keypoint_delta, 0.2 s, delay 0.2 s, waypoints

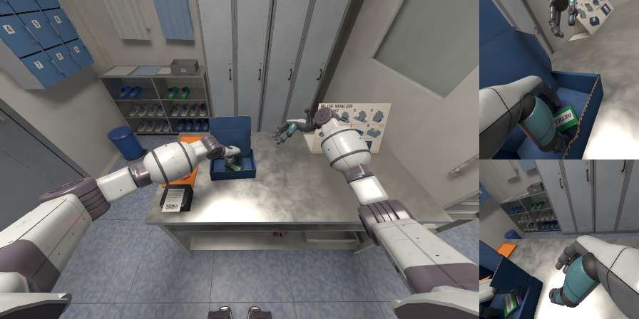R 209 571 673, -69 67 -25, -9 27 96, 46, tips 21 24 153, 30 91 155, 6 91 154. L -30 694 579, 6 100 -3, -55 0 -83, 73, tips 21 -11 153, 30 -105 155, 5 -104 154. Base. Head 0 48. Camera 1532, 0 74 67, 100 0 0

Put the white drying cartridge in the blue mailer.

R500499500500499496499501505t500500500i500499500m500500500 L486418468498499496503499504t500500500i500500500m500500500 B500500500 E500500
